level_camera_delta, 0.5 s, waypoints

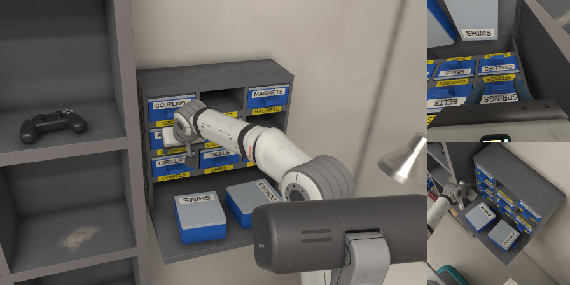R -83 596 963, -21 76 61, -95 -1 -32, 63. Base. Camera 868, 2 51 86, 100 -3 0

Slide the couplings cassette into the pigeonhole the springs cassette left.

R495418513486499494500 B500500500
